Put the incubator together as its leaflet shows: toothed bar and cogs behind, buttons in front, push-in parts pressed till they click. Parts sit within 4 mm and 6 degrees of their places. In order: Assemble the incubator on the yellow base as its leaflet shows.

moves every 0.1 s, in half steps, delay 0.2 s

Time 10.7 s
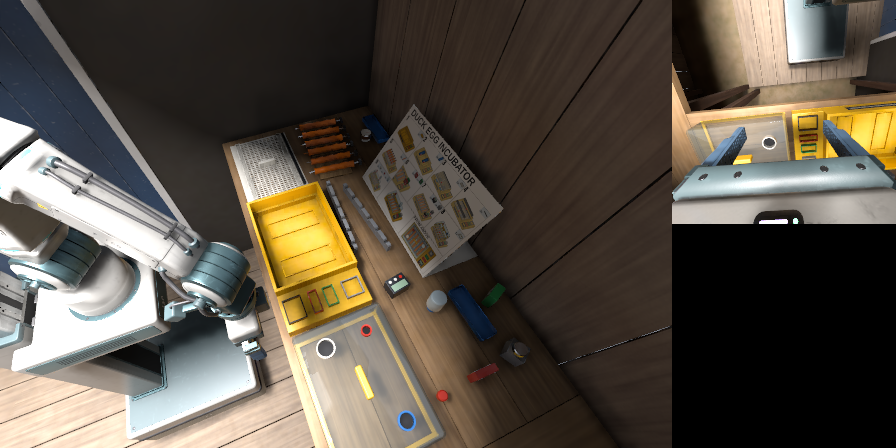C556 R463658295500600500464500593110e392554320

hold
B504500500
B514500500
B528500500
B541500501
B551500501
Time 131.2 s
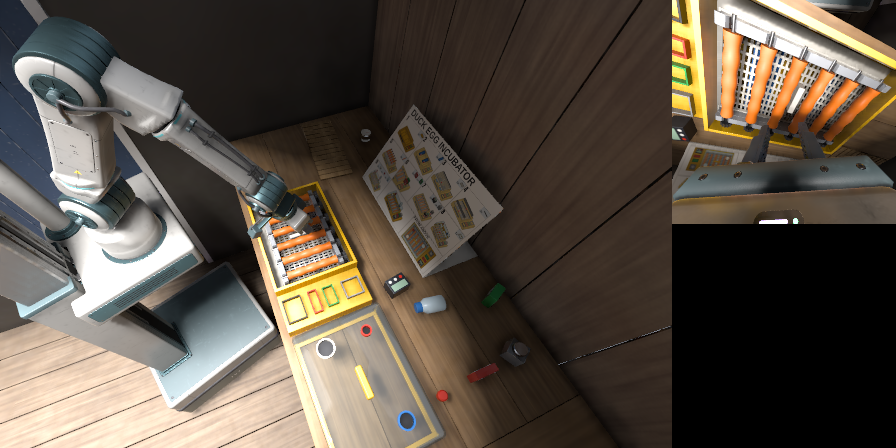C556 R479687367524594524429500571040e414562354

B433504434
R500500500 B432504433
B434504434
B437504438
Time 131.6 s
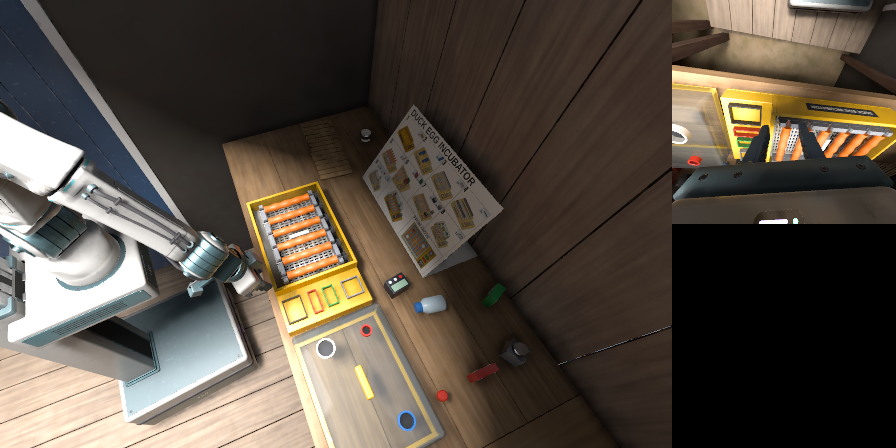C556 R455687327529594519445500583040e390562327

R500500502 B443503443
B449503451
B457502458
R502500502 B467501468
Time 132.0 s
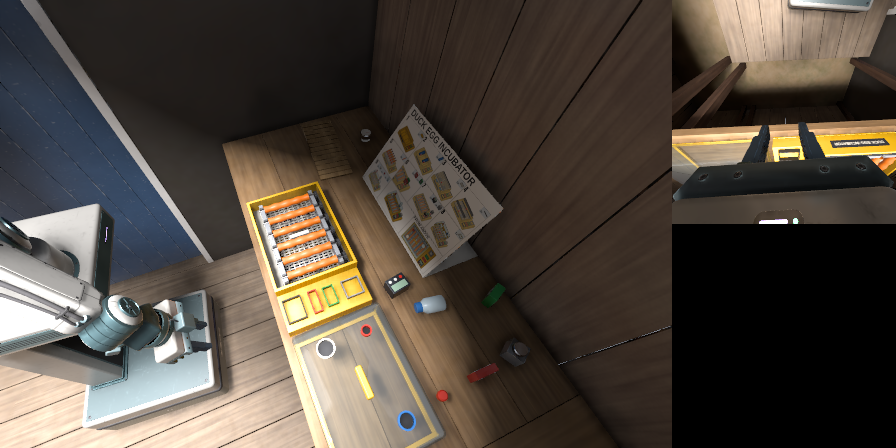C556 R427687294532594514461500592040e362562306

B477501479
B488501488
B499501493
B512500487
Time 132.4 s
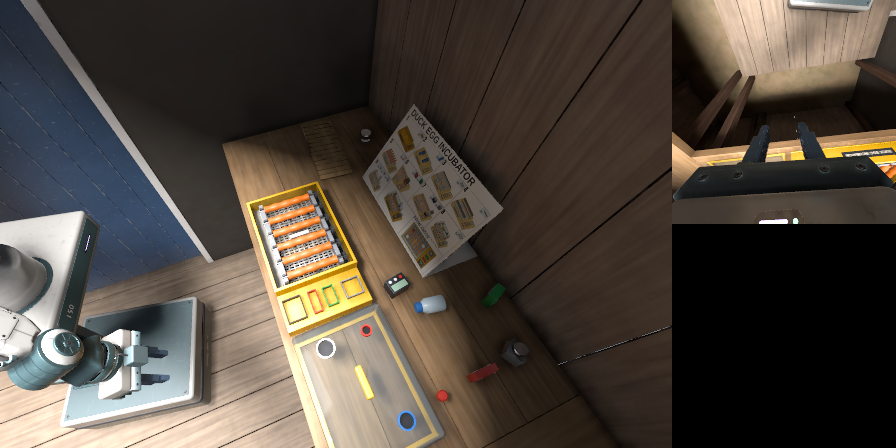C556 R410687281533594511469500595040e344562297

R503502503 B525500471
R502502500 B537499453
B547498439
R501500496 B555496430
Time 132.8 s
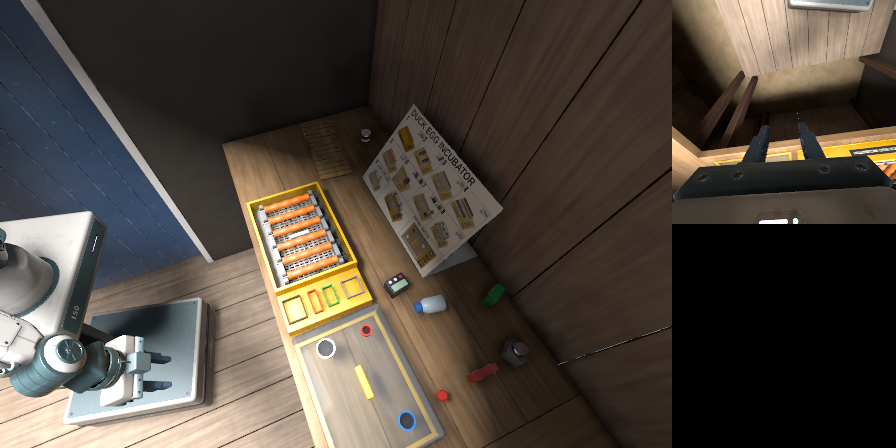C556 R415687277533594509473500596040e347562296

B561496425
B564495423
B565495423
B562495426
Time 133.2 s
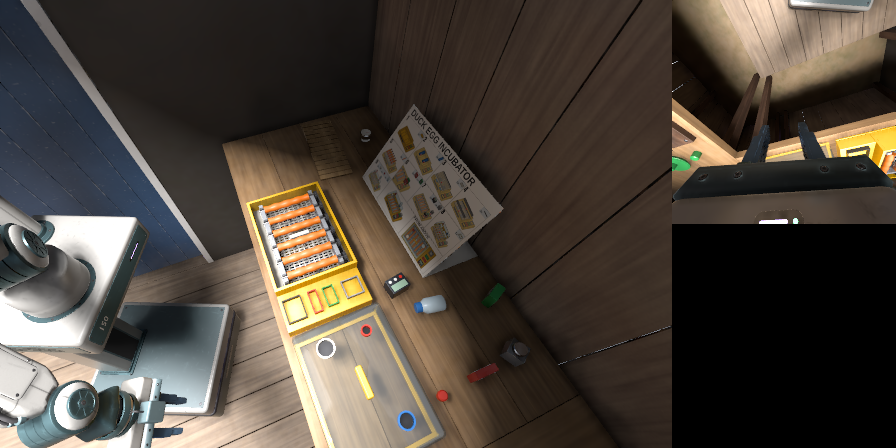C556 R427687256534594502493500600040e364562289

B557496434
B549496443
B539497455
B527498470
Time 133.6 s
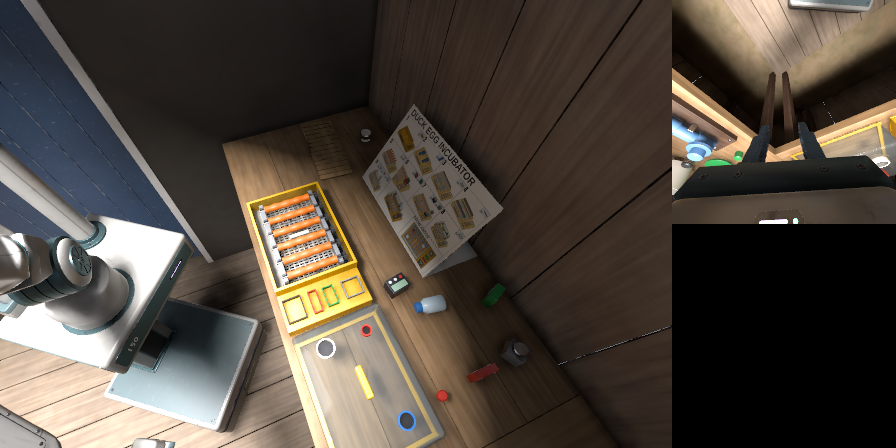C556 R436687232534594495514500599040e381562277

B515499487
R499498504 B506499500
B505499512
B510499524
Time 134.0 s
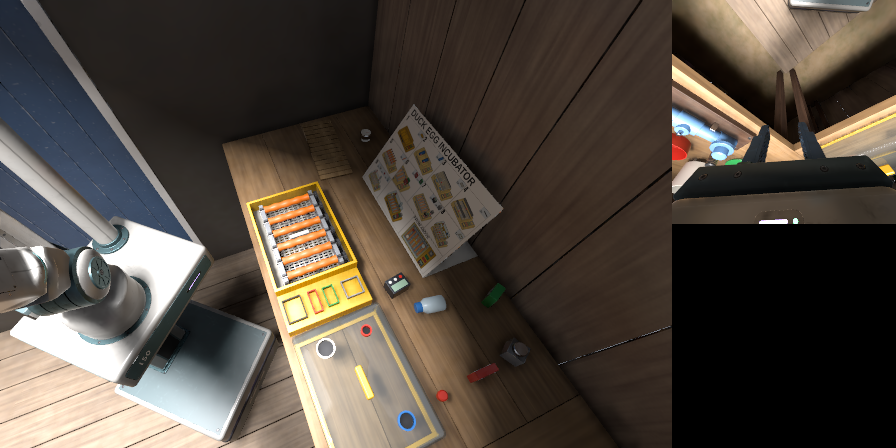C556 R438687222533594493522500597040e388562270

R504502501 B518499537
B524500549
R504500501 B528500560
B531501570
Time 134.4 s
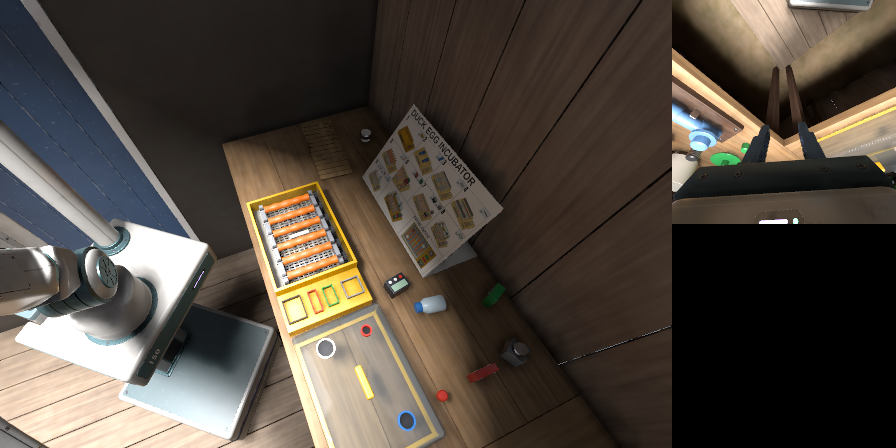C556 R450687226534594495515500599040e395562271

B535502577
R502500502500498500500 B538502583
B539503584
B539503586
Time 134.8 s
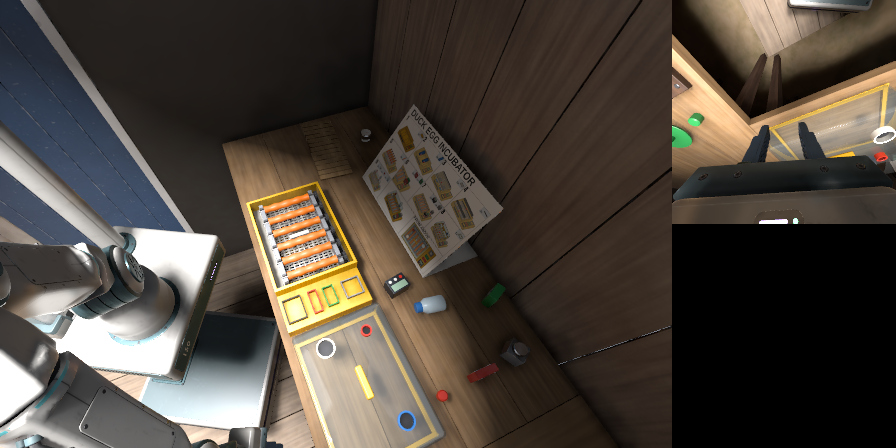C556 R480687242534594502496500600040e416562275

B539503585
R500500500 B538503580
B535503574
B531503566
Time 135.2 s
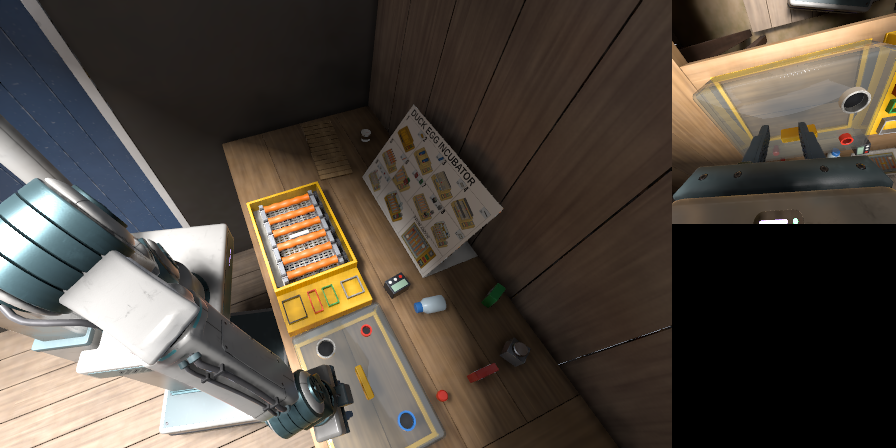C556 R511687269533594510472500596040e441562285

B527502556
B522502545
R498500498 B516501533
B510501521
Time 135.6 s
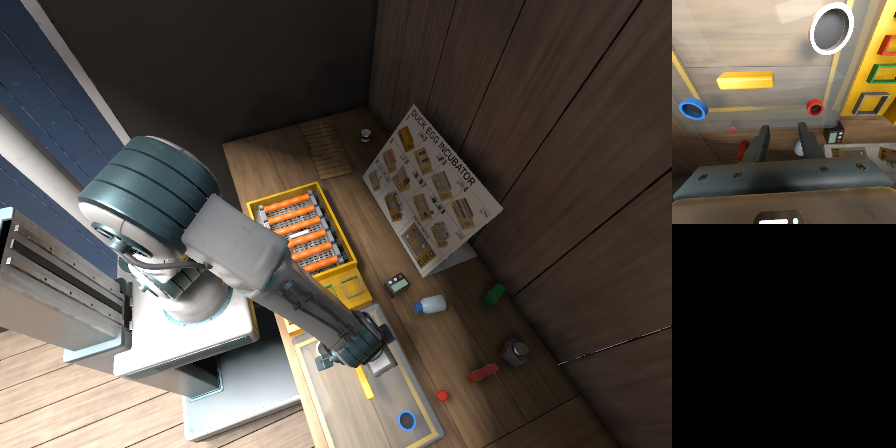C556 R530687294531594516455500589040e459562298

R498498498500502500500
R498500498
R498500498
hold
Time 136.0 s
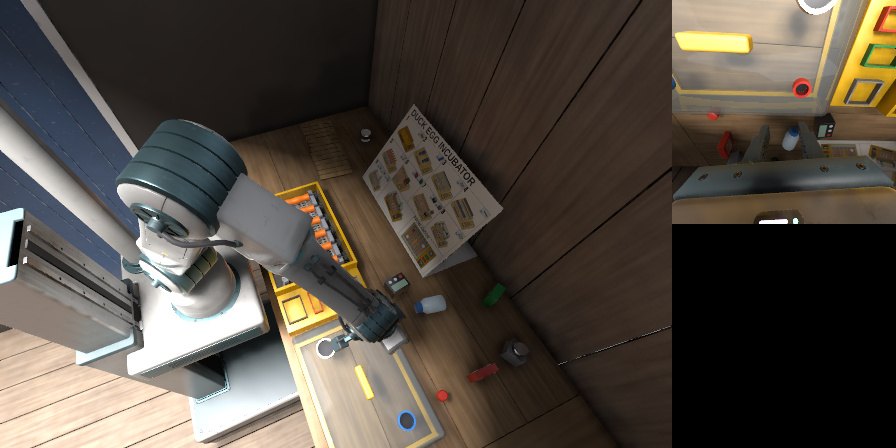C556 R534687302530594517450500587040e465562304

hold
hold
hold
R528502512500498500500 B500500500
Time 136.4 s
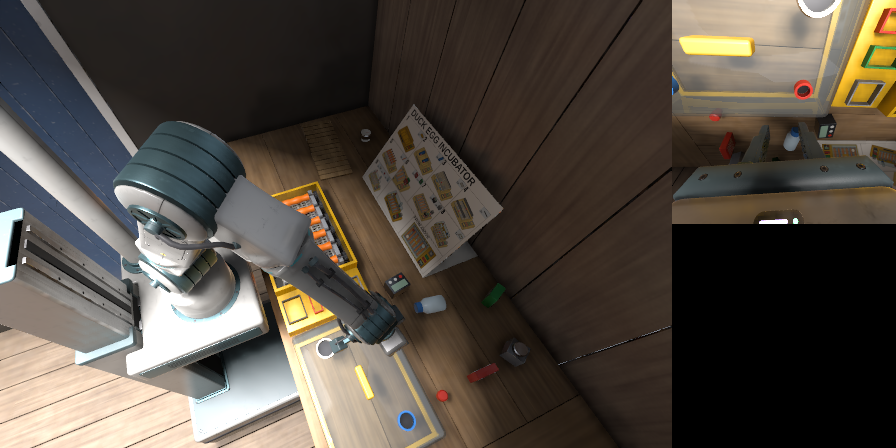C556 R534687301530594517451500587040e465562303

R561504523500496500500
R589506535500494500500
R603504542500490500500
R611504544500490500500
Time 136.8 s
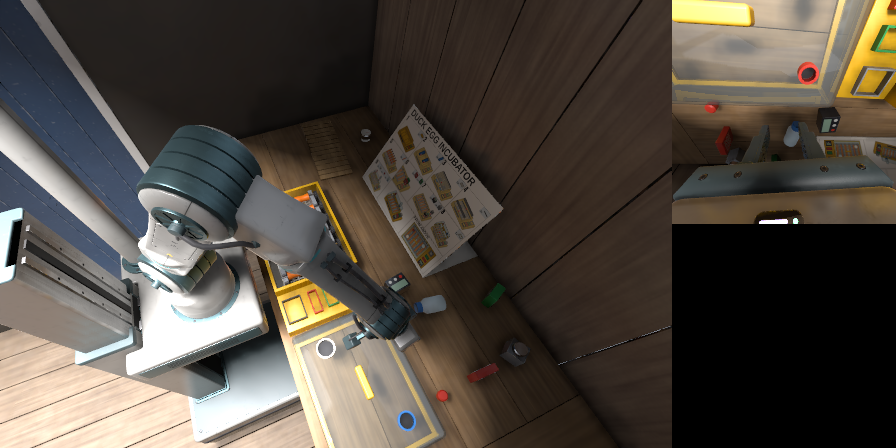C556 R542688304529594518449500586040e469564304

R615506545500488500500
R615506545498488498500
R613506544498488498500
R611506546500488498500
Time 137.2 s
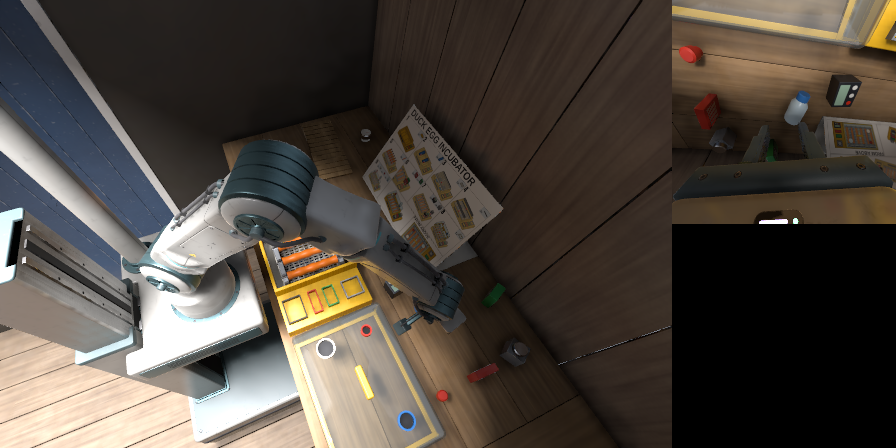C556 R567689313527594520442499581040e484573309

R613506544500488500500
R614506542500490498500
R611508544500490498500
R596518537500492498500
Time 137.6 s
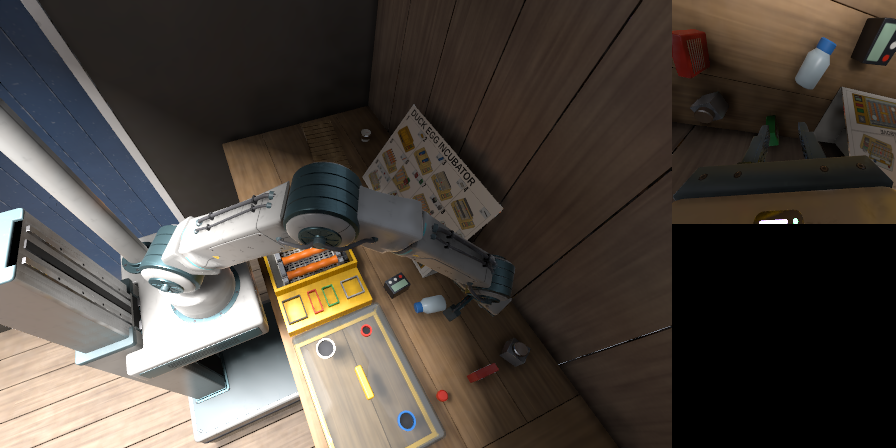C556 R591690323525594522435500576040e499587315

R578530529500494498500
R546532516500496498500
R519528506
R504516501
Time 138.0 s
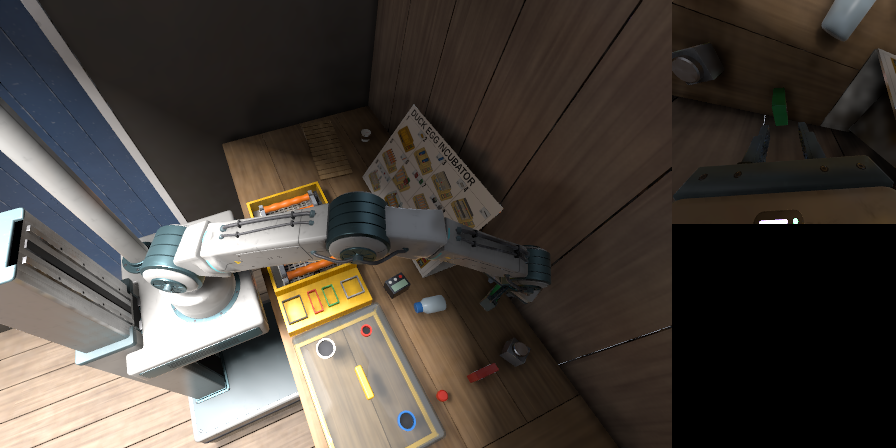C556 R610695330524594524430500572040e512608319

hold
hold
hold
hold
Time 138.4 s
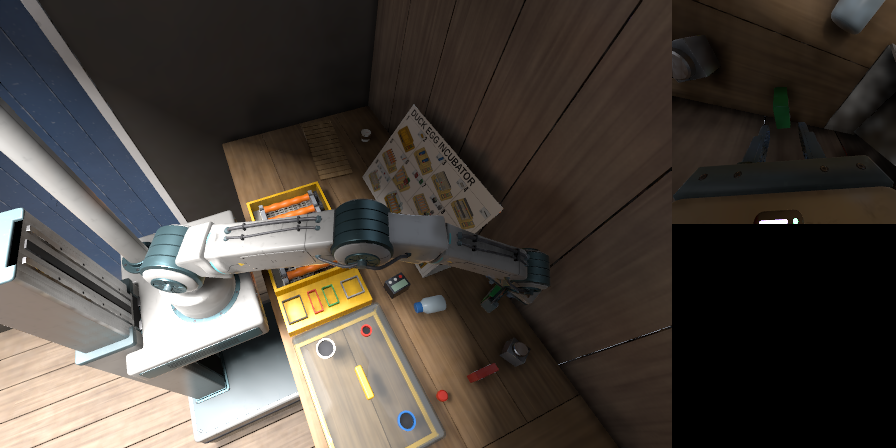C556 R611698331524594524430500571040e514613320

hold
R500520498
R503538497
R502546498
R500542500
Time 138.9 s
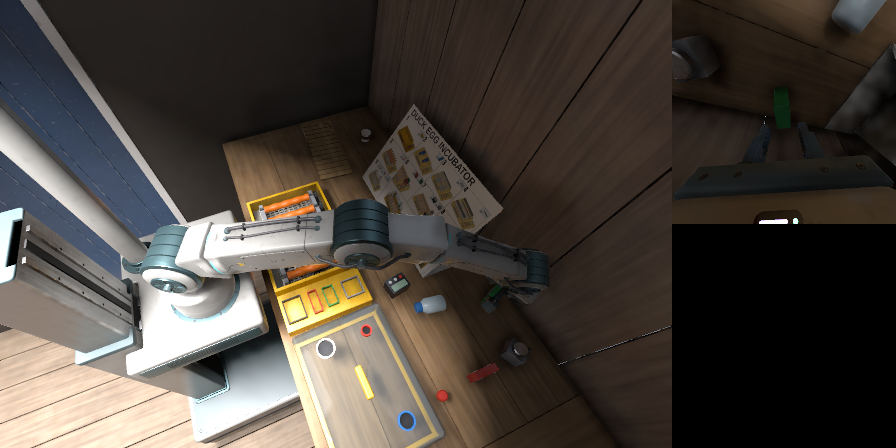C556 R611699331525594524430500571040e514614320

R500530500
R500520500
R500510500
hold
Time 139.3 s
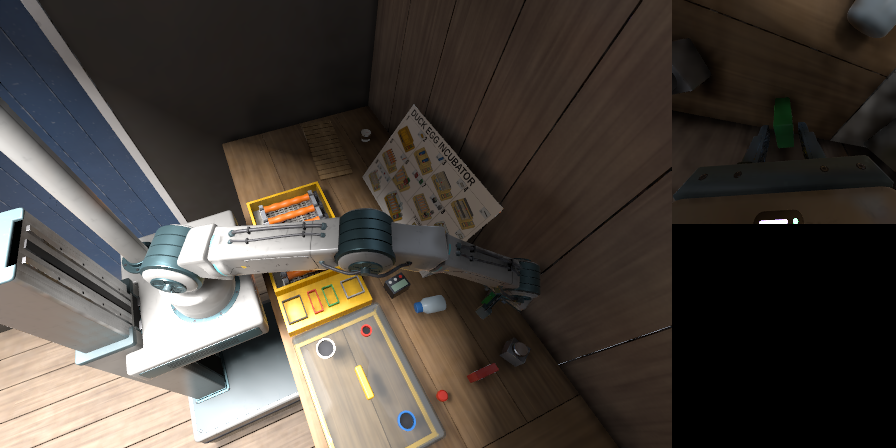C556 R612708330525594524430500571040e516619319

hold
R500500500500500500473
hold
hold
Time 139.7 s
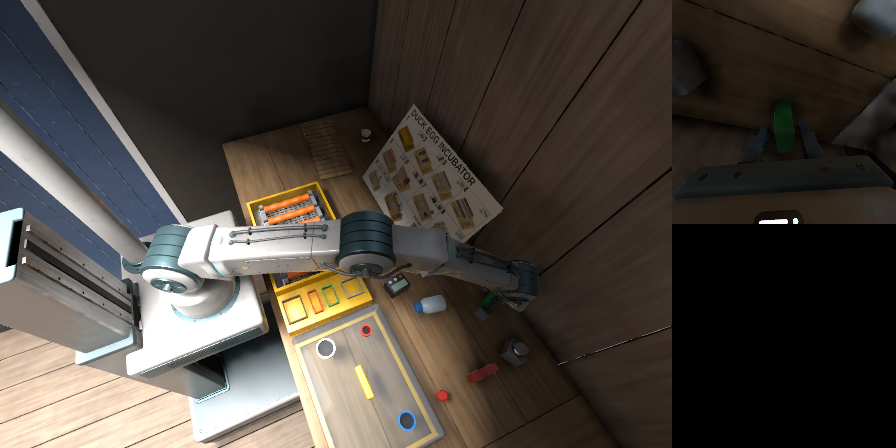C556 R612709330525594524430500571040e516620319

hold
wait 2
R498480502
R490460500500496500500
R453446498498488500500
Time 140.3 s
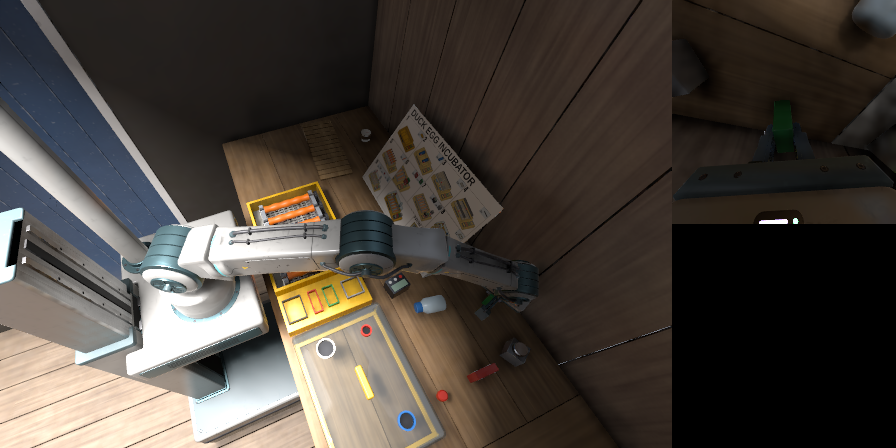C556 R612709330525594524430500571023e516620319

R413448498496478501500
R387456501495472503500e443386488
R378470499495468503500e442400486
R375480500495464503500
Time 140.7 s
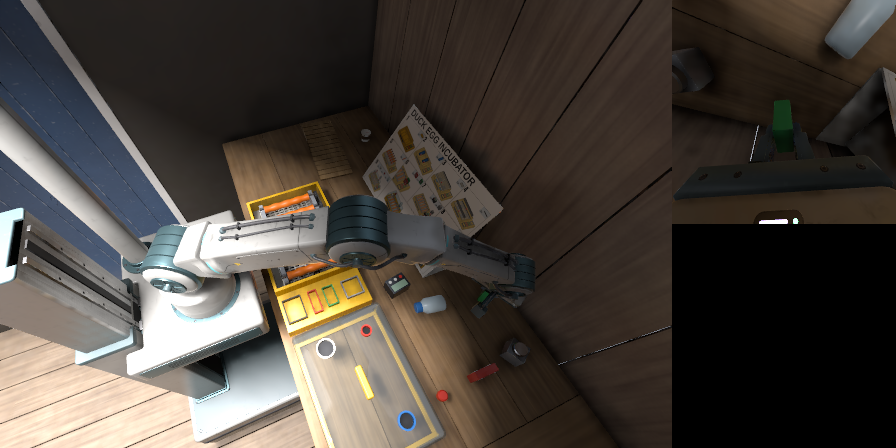C556 R602700330523594524424502565023e510604317

R376480498497462503500
R376478498497460505500
R376478498497458503500
R375478500499458504500
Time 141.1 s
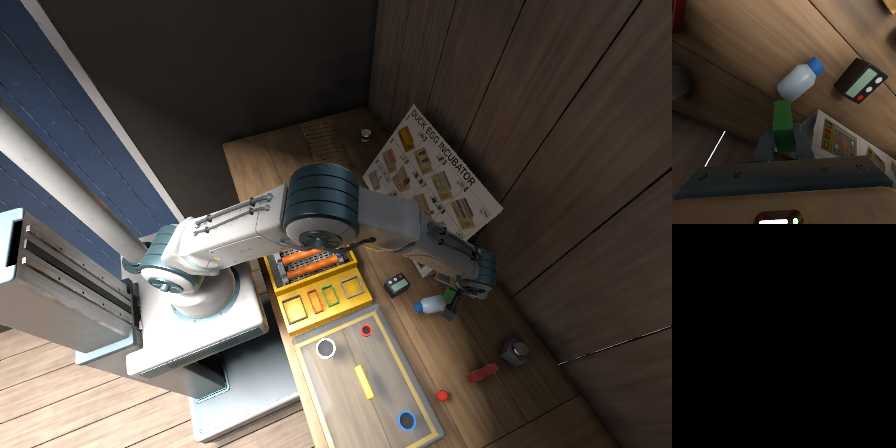C556 R576694330515595526410502544023e497585313

R376478498501458504500
R376478498502456502500
R376478498502458502500
R373478500503460503500
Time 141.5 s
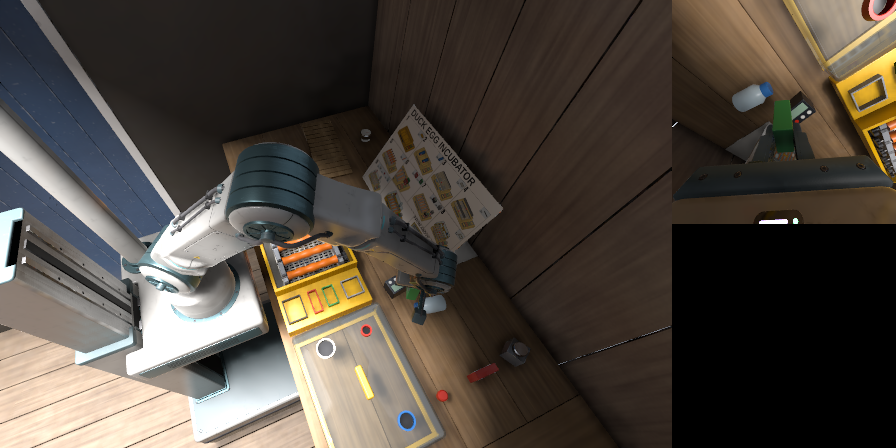C556 R549690330505596528401501515023e484572309

R375480500503462503500
R376484498503464503500
R380492497504466501500
R400516499506472501500
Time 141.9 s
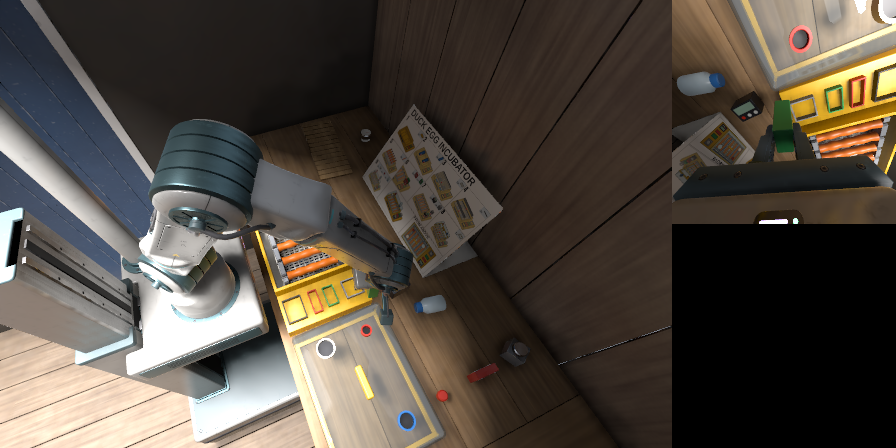C556 R522685330496595530401500486023e468562307

R427538499503480503500
R461544500502488502500
R485534501502494500500
R498518500
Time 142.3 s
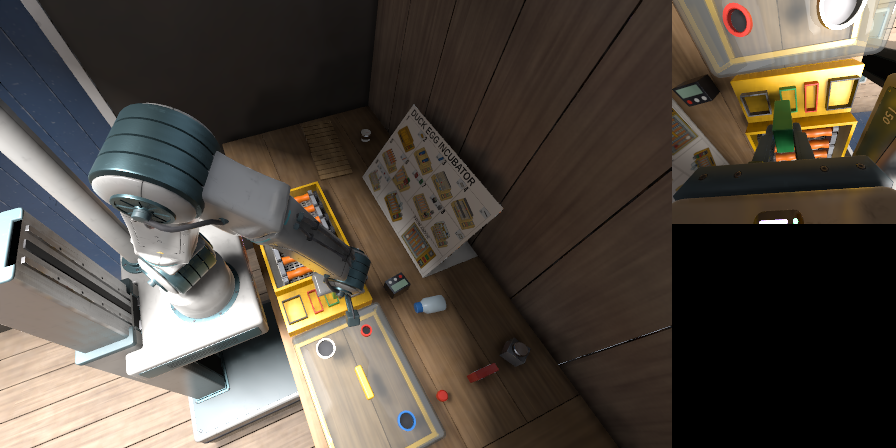C556 R501688330489594531406500466023e461559306

R500506498
hold
hold
hold
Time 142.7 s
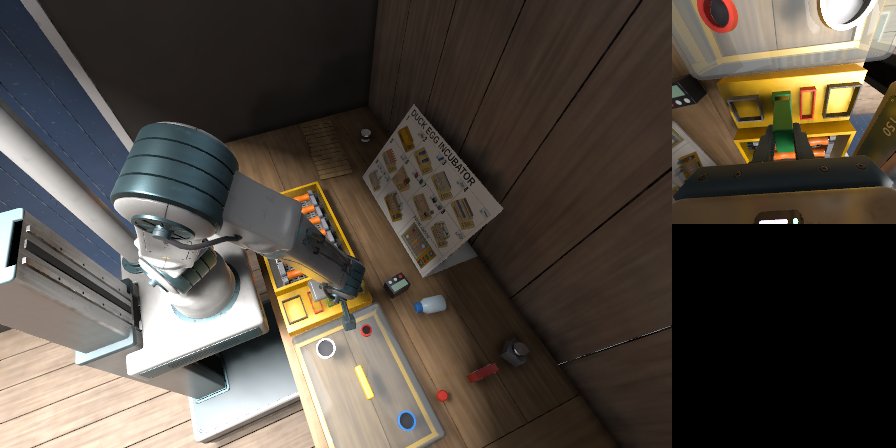C556 R499693330488594532407500464023e464561303

R500502500
R500506500
R500510498
R500510498
R500510498
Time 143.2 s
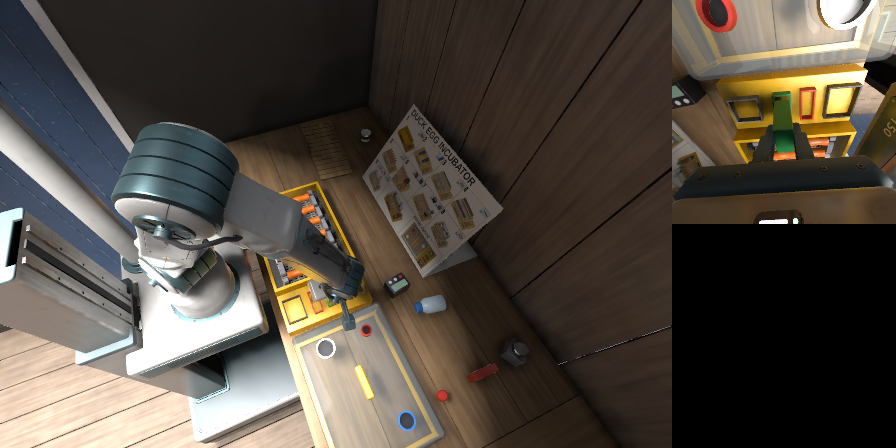C556 R499694330488594531407500464023e465562303

R500512500
R500512500
R498512500
hold
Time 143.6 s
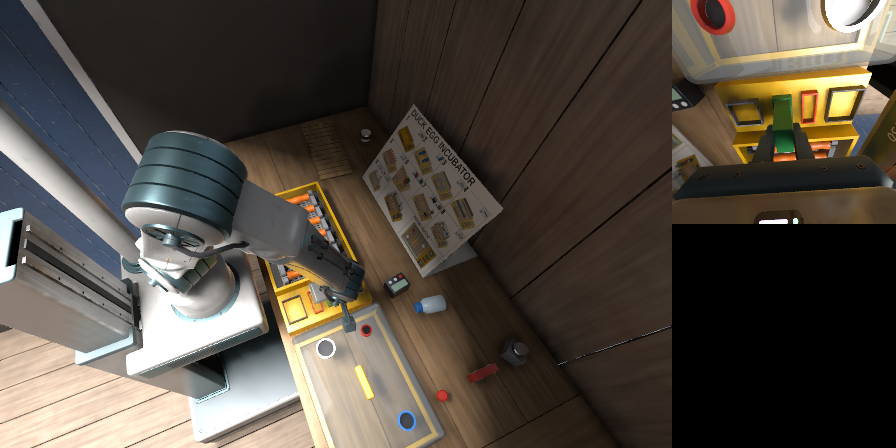C556 R499696330488594532407501464023e467563301

hold
R498512500
R500520500
R500526500
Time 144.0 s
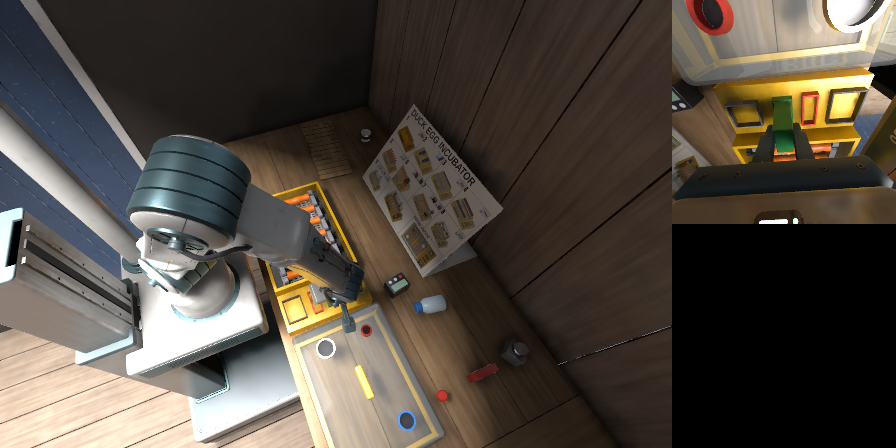C556 R499697330488594532407501464023e467563301

R500524500
R498522500
hold
hold
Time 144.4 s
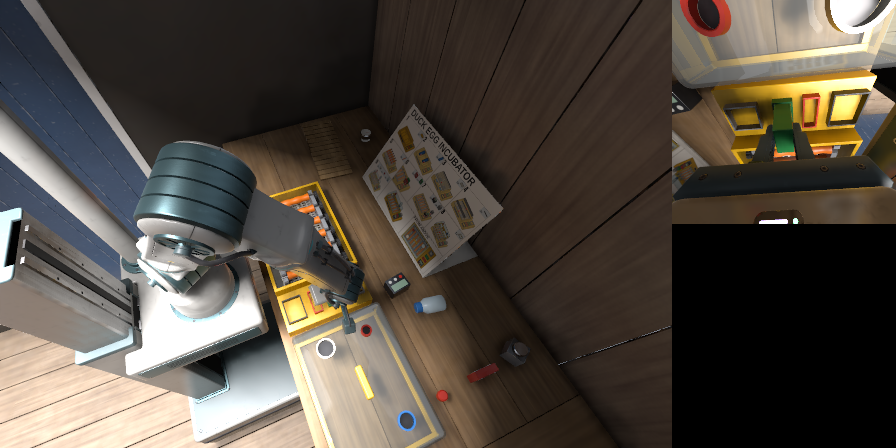C556 R499698330488594532407500464023e469565300

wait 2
R500510500
R500498500500500500500
R500496500
R500496500500500498512
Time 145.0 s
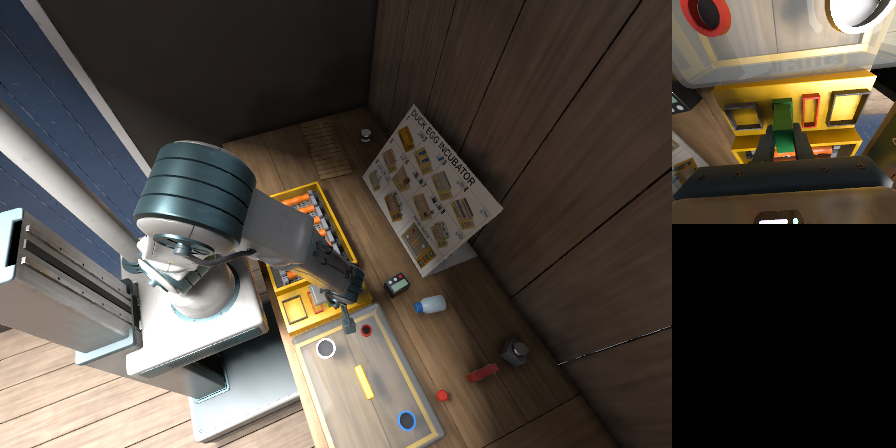C556 R499698330488594532407500464023e469565300

hold
R500496500500500500500
hold
hold
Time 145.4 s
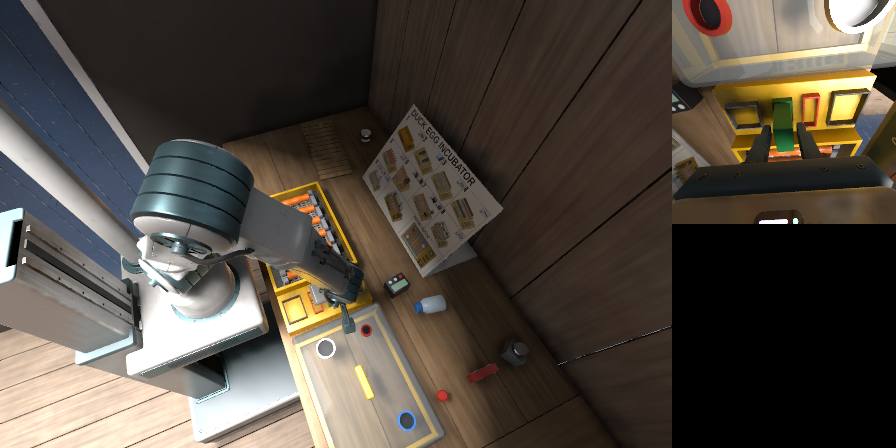C556 R499698330489594532407501464035e468564300

hold
R500484500e487488514
R500464500
R507444497498500500500
R521438488497500497500
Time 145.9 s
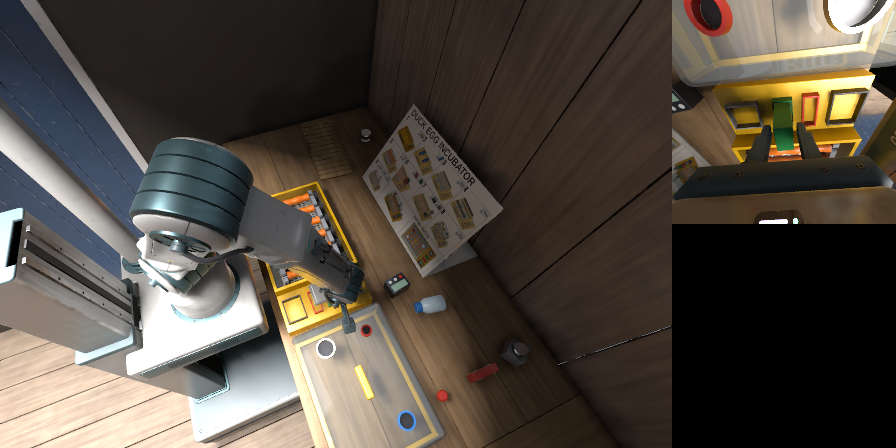C556 R500696329488594532407501464035e467563301

R555456471491500496500
R589484456485500495537
R608504445481500494500
R610510444479500492500
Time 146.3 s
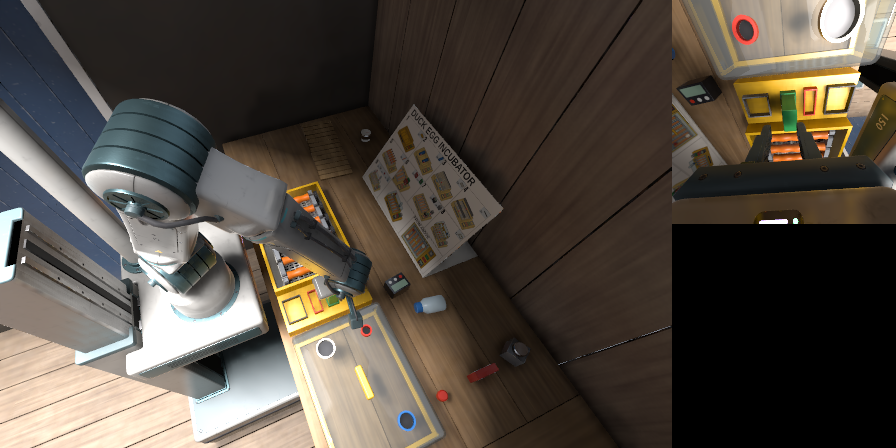C556 R505685327491595528407502464035e459558307

R608510443477500491500
R610512442475500491500
R610512442476500489500
R610512444474500488500
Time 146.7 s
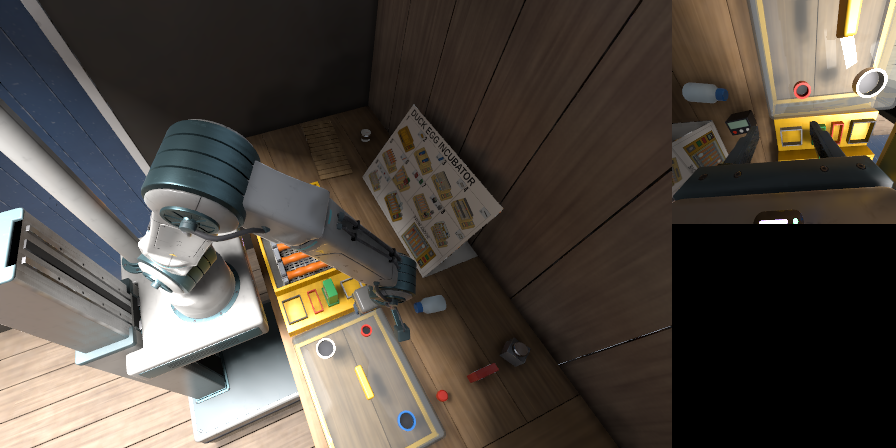C556 R528686314495599514407500463072e471564306

R610512442474500488500
R610512442474500488500
R610510442474500488500
R610510444476500489500
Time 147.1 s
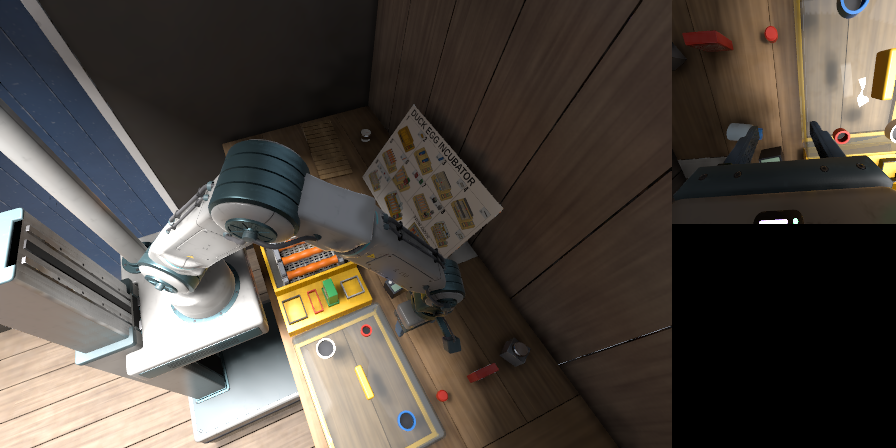C556 R552688302502600496407500463072e484573308

R610510444477500491500
R606514443479500492500
R592524452481500492500
R573534462485500493500
